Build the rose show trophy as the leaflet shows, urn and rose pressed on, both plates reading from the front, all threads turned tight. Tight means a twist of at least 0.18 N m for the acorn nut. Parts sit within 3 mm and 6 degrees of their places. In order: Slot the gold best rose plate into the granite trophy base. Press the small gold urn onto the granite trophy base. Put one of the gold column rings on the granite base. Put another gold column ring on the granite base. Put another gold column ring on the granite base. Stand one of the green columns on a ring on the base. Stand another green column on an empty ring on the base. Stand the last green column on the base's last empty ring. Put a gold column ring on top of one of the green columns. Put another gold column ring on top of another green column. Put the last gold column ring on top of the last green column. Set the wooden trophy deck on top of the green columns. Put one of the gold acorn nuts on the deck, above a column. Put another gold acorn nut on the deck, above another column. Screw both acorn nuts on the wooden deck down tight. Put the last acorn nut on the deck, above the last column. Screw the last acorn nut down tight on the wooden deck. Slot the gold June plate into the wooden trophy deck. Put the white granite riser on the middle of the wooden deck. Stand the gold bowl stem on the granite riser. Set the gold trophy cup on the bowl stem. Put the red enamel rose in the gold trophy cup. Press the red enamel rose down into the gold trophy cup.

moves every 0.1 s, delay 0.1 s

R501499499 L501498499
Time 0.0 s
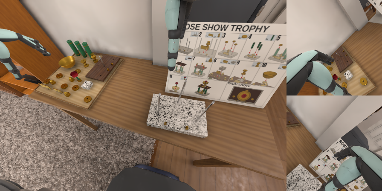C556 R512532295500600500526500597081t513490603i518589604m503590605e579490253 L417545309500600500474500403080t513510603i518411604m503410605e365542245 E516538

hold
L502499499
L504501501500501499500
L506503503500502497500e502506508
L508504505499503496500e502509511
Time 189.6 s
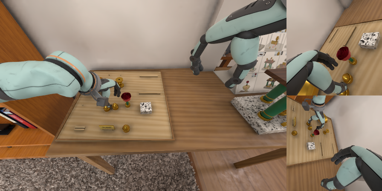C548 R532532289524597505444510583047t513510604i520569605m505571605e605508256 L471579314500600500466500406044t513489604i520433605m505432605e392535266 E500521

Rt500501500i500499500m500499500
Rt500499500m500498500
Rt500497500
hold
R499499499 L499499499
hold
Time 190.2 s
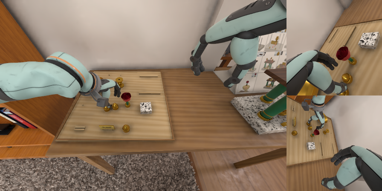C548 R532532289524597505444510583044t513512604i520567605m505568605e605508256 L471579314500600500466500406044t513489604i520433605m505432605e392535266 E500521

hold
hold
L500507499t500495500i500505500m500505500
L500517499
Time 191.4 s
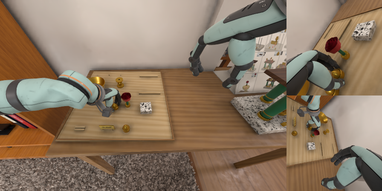C548 R531533289523597505444510582044t513511604i520567605m505568605e605508257 L471589314500600500466500406022t513479605i520444605m505445605e392540267 E500521

R473522500499499504500 Lt499500500m501500500
R467528500499498505500 L500497499t500495499i499501500m500502499
R464532500499498505500 L500489499t501489497i499503499m500504498
R464533500499498506500 L499479499500501500500t502485496i499505498m499507497
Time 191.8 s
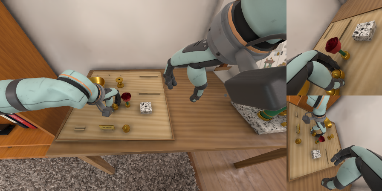C548 R518545290518598503442508581044t513511604i520567605m505568605e599511264 L471589314500600500466500406020t513479605i520446606m505446606e392540267 E500521

R464532499499497506500 L497469496500505500500t501486496
R465532499499497506500 L495462493500509500500t501486496i499507498m500508497
R465532499500498506500 L494459492500511500500
R464532500500498506500 L494460492500511500500
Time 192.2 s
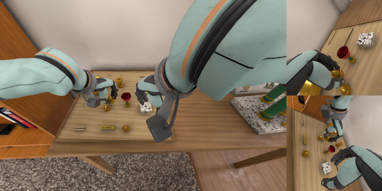C548 R502560290510600502439505579044t513511604i520567605m505568605e588518274 L469575312500600500457500410018t513477604i520446605m505446605e390534264 E500521

R464532500499498506500 L495466493500509500500
R467531500499498506500 L496475495500507500500
R476528500500498505500 L498486497500504500500t500489497i499505498
R487523499500499503500 Lt500491498i499504499m499506498
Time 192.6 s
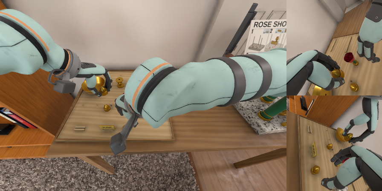C548 R487574290502600500436501577044t513511604i520567605m505568605e576529282 L467563310500600500446500416018t513477604i520446605m506446605e387529260 E500521

R495513499
hold
hold
hold
hold
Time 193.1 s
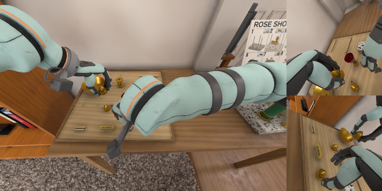C548 R484579290500600500436500577044t513511604i520567605m505568605e573534284 L467562310500600500445500416019t513478604i520446605m505446605e387529259 E500521

hold
L501499499
R501498500
hold
L501498499
hold
R501500498t500503500i500497500m500497500
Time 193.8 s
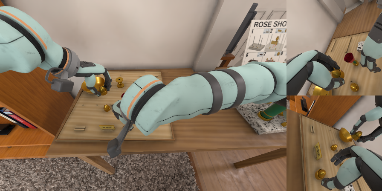C548 R485579291500600500436500577044t513511604i520567605m505568605e574534284 L467562310500600500445500416019t513478604i520446605m505446605e387529259 E500521

R501508498t500505500i500495500m500495500 L501498499
R501517499m500495500
R500521499t500504500i500495500m500495500
R500520498t500504500i500495500m500495500
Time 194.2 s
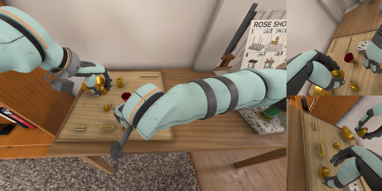C548 R485585291500600500436500577035t513515604i520563605m505563605e574537284 L467562310500600500445500416019t513478604i520446605m505446605e387529260 E500521

R501511498t500504500i500495500m500495500
R501502499t500504500i500495500m500495500
Rt500504500i500495500m500495500
Rt500504500i500495500m500495500
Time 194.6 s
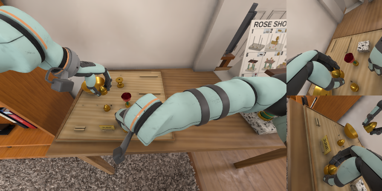C548 R485589290500600500436500577025t513520604i520557605m505557605e573542285 L467562310500600500445500416019t513478604i520446605m505446605e387529259 E500521

Rt500504500i500495500m500495500
Rt500499500i501500500m500495500
Rt500502499i500498499m500499499
R501497499t500508498i499496499m500498499
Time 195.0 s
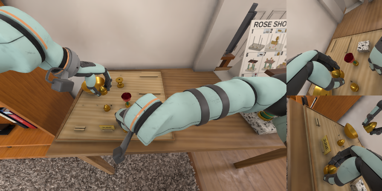C548 R485589290500600500436500577021t513520605i520554606m505553606e573542285 L467562310500600500445500416019t513478604i520446605m505446605e387529259 E500521

R502487500t501512497i499495498m500498498
R504475502500499500500i499495499m500497499
R513467509500498500500t501510498m500496499e517489495
R523464517500496500500i499494499
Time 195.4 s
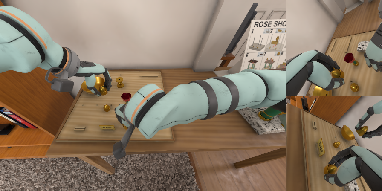C548 R486582292500600500435500576019t513523604i520554605m505553605e575538284 L467562310500600500445500416019t513478604i520446605m505446605e387529259 E500521

R528464521500495500500t501510498i499493498m500495498
R528464522500495500500t501511498
R528464522500495500500t501513497i499492498m500494498
R528464522500495500500
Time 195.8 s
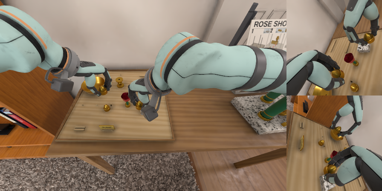C548 R498567301500600500429500571018t513522605i520554605m506553605e587533279 L467562310500600500445500416019t513478604i520446605m505446605e387529259 E500521

R528464522500495500500m499495498
R528464522500496500500
R528464522500496500500
R528464522500495500500
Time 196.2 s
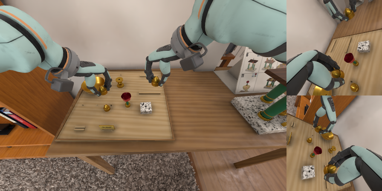C548 R510551312500600500424500566018t512523605i520554606m505552605e595529274 L467562310500600500445500416019t513478604i520446605m505446605e387529259 E500521

R529464522501495500500
R528464522501495499500
R528464522500495499500 Lt499490498i500504499
R527465521500496500500
